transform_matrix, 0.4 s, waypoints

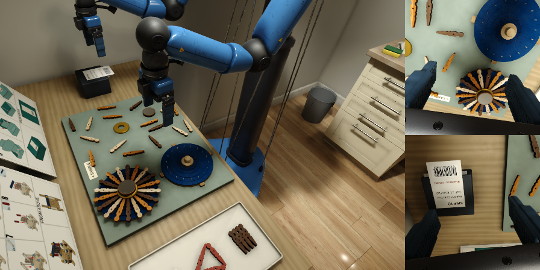R 515 -339 218, 0 0 -100, 0 100 0, 94. L 519 105 218, 0 0 -100, 0 100 0, 94. Base. Camera 794 586 693, -48 -50 -72, -77 63 8
right matrix: -1.000 0.000 0.002 0.515 0.000 1.000 0.002 -0.339 -0.002 0.002 -1.000 0.218; gripper: 0.094
left matrix: -1.000 0.000 0.002 0.519 0.000 1.000 0.002 0.105 -0.002 0.002 -1.000 0.218; gripper: 0.094
base: 0.000 0.000 0.000

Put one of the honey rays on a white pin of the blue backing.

right matrix: -1.000 0.000 0.000 0.517 0.000 1.000 0.000 -0.338 0.000 0.000 -1.000 0.217
left matrix: -1.000 0.000 0.000 0.521 0.000 1.000 0.000 0.106 0.000 0.000 -1.000 0.217
base: 0.027 -0.004 0.169
